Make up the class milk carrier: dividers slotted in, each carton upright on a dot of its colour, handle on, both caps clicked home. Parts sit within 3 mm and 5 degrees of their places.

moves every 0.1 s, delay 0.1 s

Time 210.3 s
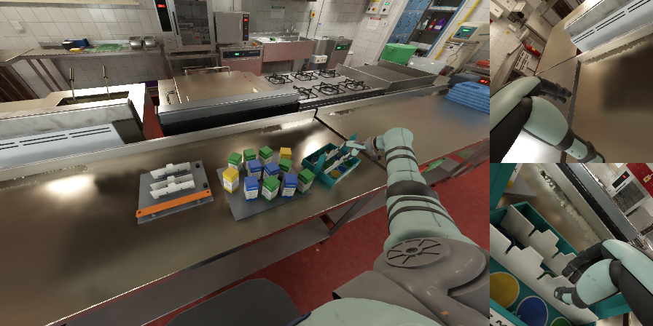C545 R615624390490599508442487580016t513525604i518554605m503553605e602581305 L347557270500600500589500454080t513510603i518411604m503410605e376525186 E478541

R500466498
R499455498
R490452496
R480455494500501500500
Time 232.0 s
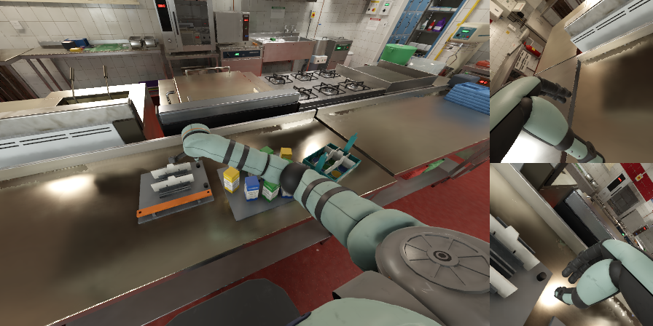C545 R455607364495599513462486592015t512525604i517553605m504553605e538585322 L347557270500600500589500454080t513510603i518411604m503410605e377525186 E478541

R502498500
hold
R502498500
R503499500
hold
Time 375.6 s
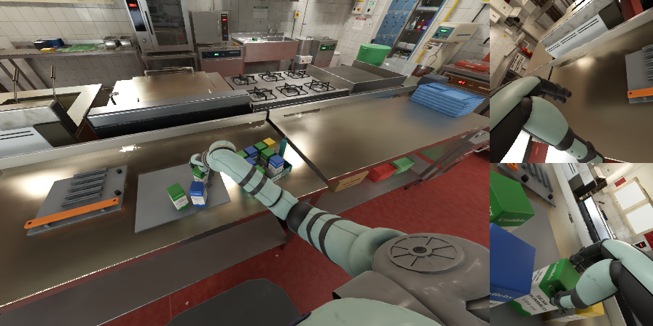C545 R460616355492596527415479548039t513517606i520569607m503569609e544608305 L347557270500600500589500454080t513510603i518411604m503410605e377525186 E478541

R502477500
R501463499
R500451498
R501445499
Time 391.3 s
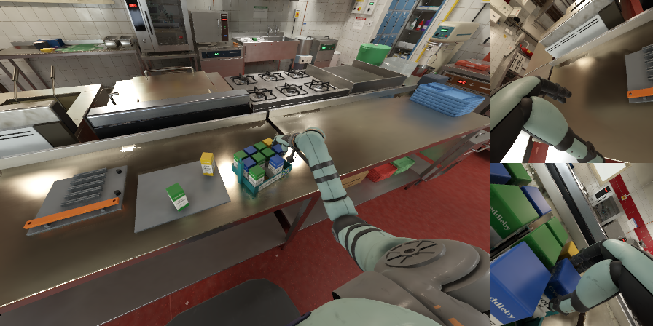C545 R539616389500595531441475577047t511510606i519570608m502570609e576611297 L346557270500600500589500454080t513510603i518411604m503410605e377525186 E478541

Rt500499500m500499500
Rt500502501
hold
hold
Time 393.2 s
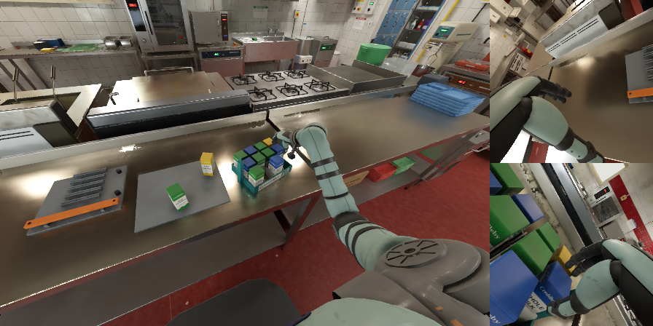C545 R539611389500595531441475577050t511507605i519570607m502570609e577609299 L346557270500600500589500454080t513510603i518411604m503410605e377525186 E478541

Rt501507499
hold
R500497499t501495500i499502499m502503497
R496492498499501500500
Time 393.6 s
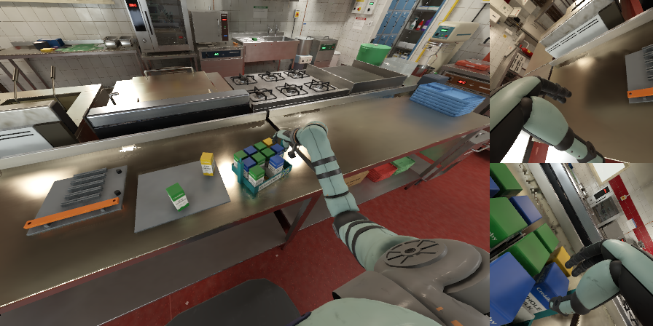C545 R539610389500595531441475577044t512513605i519570607m502570609e577609299 L346557270500600500589500454080t513510603i518411604m503410605e377525186 E478541

R491487497499503500500i499502499m501502497e490499506
R482488496500505500500e483502506
R473491494500507500500e478503505
R468494493500508500500e474504504
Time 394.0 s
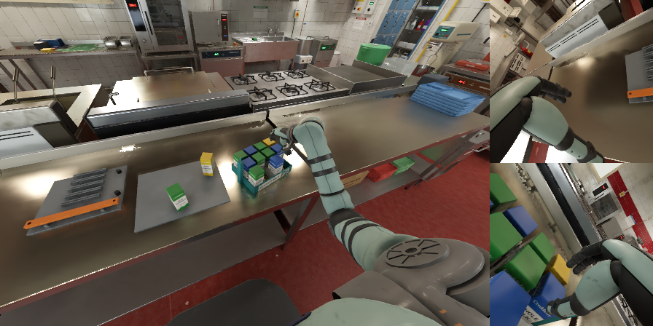C545 R534606388501595531444475579052t513507605i518572606m503572605e573609301 L346557270500600500589500454080t513510603i518411604m503410605e376525186 E478541

R465496493500509500500
R460498491499511500500
R455499490499512500500
R451499490499513500500
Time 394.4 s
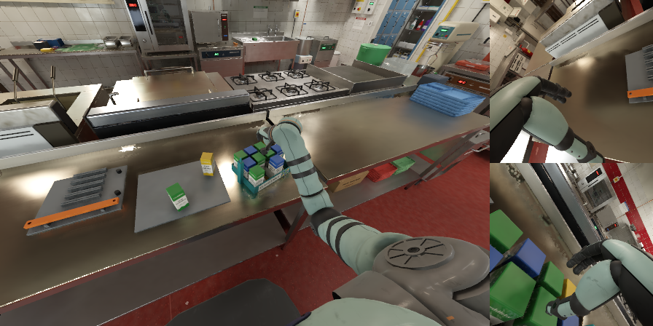C545 R518605385506596529457476587053t513506605i518572606m503572605e559610302 L346557270500600500589500454080t513510603i518411604m503410605e377525186 E478541

R450498489499513500500e459494503
R450498489500513500500e469488509
R451498490500513499500e473483513
R453498490499513500500e471479515
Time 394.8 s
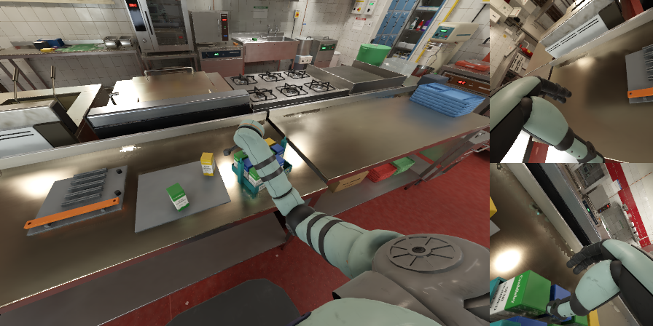C545 R496605380512596526475477594053t513506605i518572606m503572605e542608304 L347557270500600500589500454080t513510603i518411604m503410605e377525186 E478541

R454499490499513501500e469476513
R459499492499511501500e469478509
R465499493499509500500e468481502
R470501493500508500500e469484497
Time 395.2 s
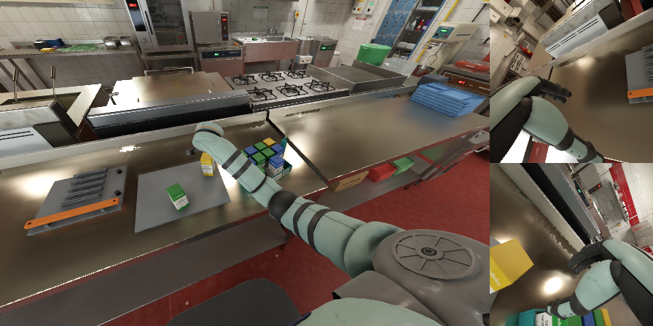C545 R475605376517596522494479597053t513506605i518572606m503572605e528599309 L347557270500600500589500454080t513510603i518411604m503410605e377525186 E478541

R473502493500507501500e472485496
R481507495500505501500
R488510497500503501500
R495506498
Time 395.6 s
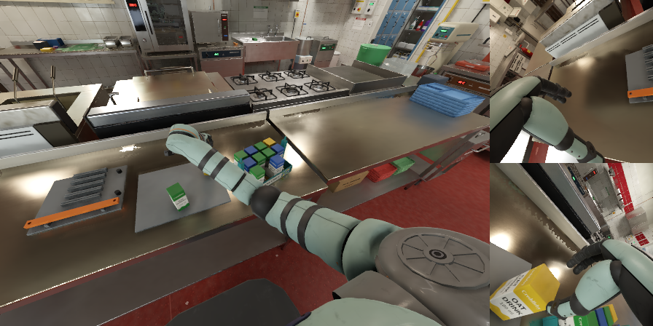C545 R464608373520596520505479598053t513506605i518572606m503572605e517592307 L347557270500600500589500454080t513510603i518411604m503410605e377525186 E478541

hold
R502499499500500500500
hold
R501499500
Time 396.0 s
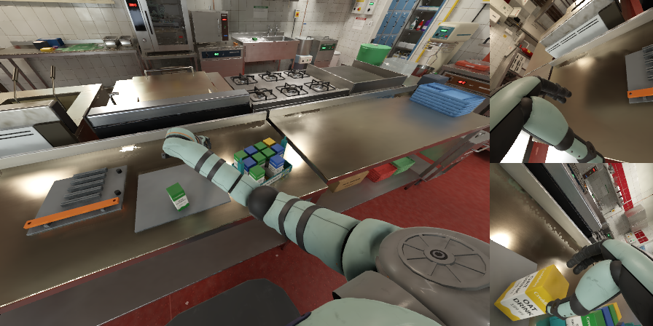C545 R462610373520596519506479598053t513506605i518572606m503572605e515592307 L347557270500600500589500454080t513510603i518411604m503410605e377525186 E478541

R502505500
R502511499500501500500
R502513499
R502512499
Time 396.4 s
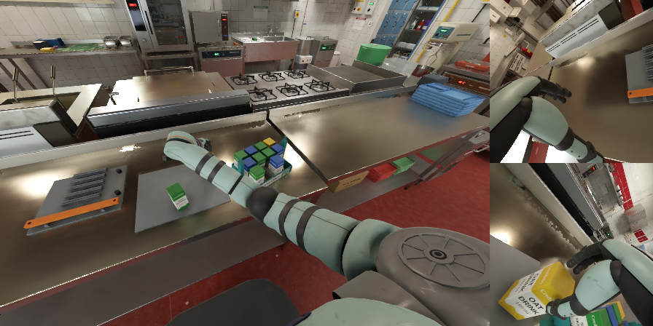C545 R462613373521596519507479598053t513506605i518572606m503572605e516593306 L347557270500600500589500454080t513510603i518411604m503410605e377525186 E478541

R502506499
R502501499
hold
hold
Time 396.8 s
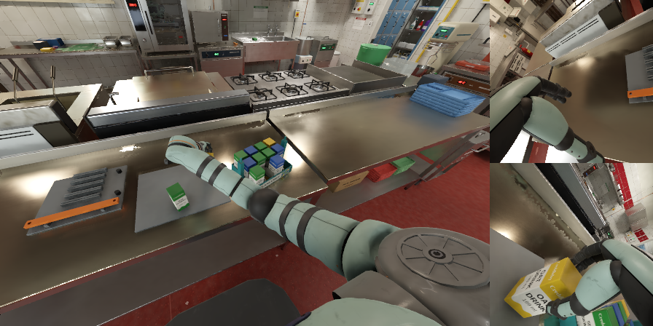C545 R462616373520596519507479598053t513506605i518572606m503572605e516594306 L347557270500600500589500454080t513510603i518411604m503410605e377525186 E478541

Rt501504500i500495500m500494500
Rt502514500i501494501m500496502
Rt501513500m500496502
Rt501512500i500495501m500496502
Rt501514499i500494500m499496501
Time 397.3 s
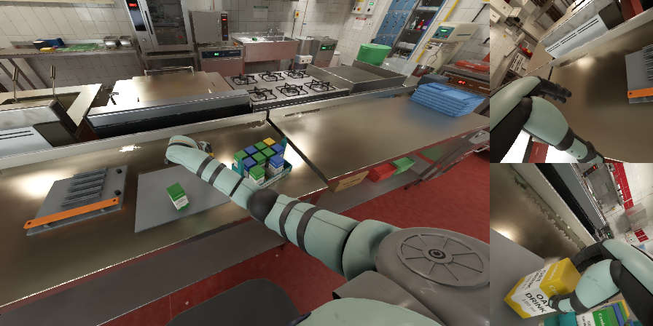C545 R462616373520596519507479598042t514514605i519568606m503569607e516594306 L347557270500600500589500454080t513510603i518411604m503410605e377525186 E478541

Ri500493500m499495500
Rt500514499
hold
Rt499514499
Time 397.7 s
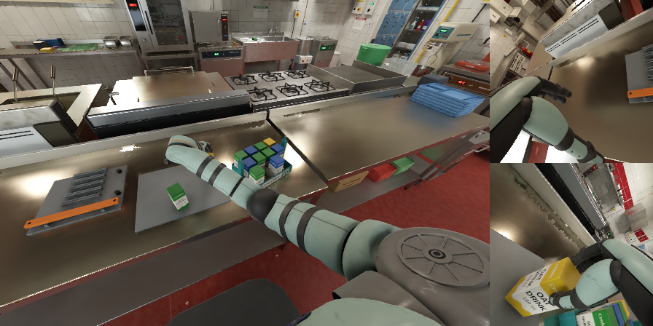C545 R462616373520596519507479598040t514516606i519569607m502569608e516594306 L347557270500600500589500454080t513510603i518411604m503410605e377525186 E478541

Rt499513498
hold
hold
R501490500
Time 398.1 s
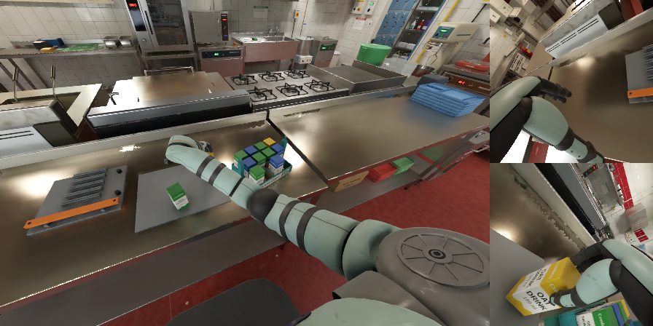C545 R462616373520596519507479598039t513517607i519569607m502569608e516594306 L347557270500600500589500454080t513510603i518411604m503410605e377525186 E478541

R501480500
R502466499
R501454498e493484507
R501448498e493477512
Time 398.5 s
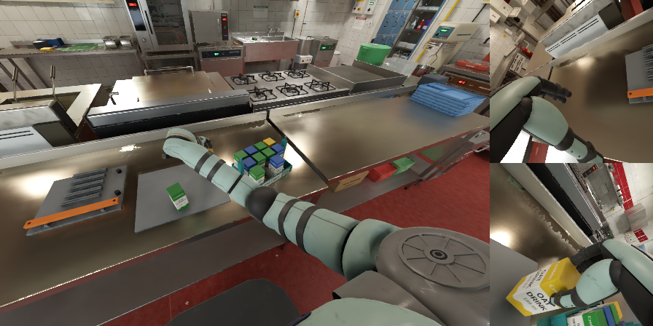C545 R462608373520596519507479598039t513517606i519569607m502569608e515592306 L347557270500600500589500454080t513510603i518411604m503410605e377525185 E478541

R502447499e492476510
R507448499500498500500e493481507
R515452497500496500500e500489506
R529464494501492500500e512506505
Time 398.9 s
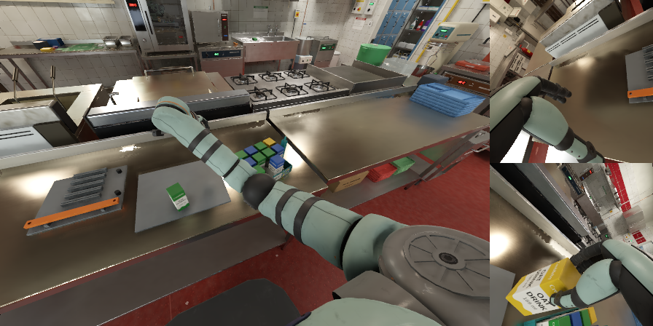C545 R463586373520596519505480598039t513517606i519569607m502569608e512583310 L347557270500600500589500454080t513510603i518411604m503410605e377525186 E478541

R542477492502487500500e525521503
R549488491502485500500e533527502
R552496490501485500500e537528500
R553500490501484500500
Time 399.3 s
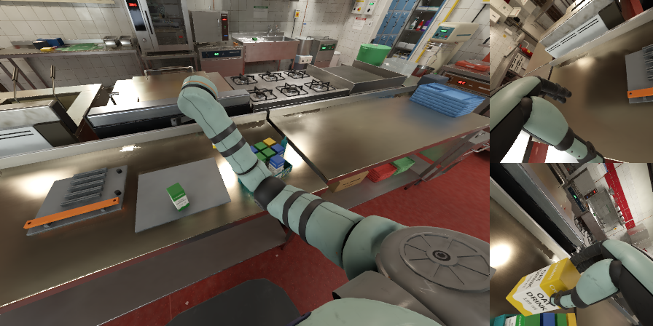C545 R479575370515596525488477597039t513517606i519569607m502569608e522590312 L347557270500600500589500454080t513510603i518411604m503410605e377525185 E478541

R552500491501484500500e542521499
R552499491501484500500e543517498
R552500490501484500500e547514497
R551502490501485500500e548513495
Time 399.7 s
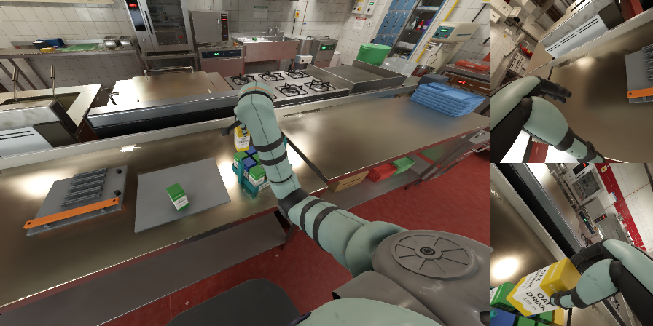C545 R501575367508595530465475590039t513517606i519568607m502569608e540600311 L347557270500600500589500454080t513510603i518411604m503410605e377525185 E478541

R550506491501485500500e545513490
R542517493501487500500e539518481
R531526494500491500500
R517526496500495500500
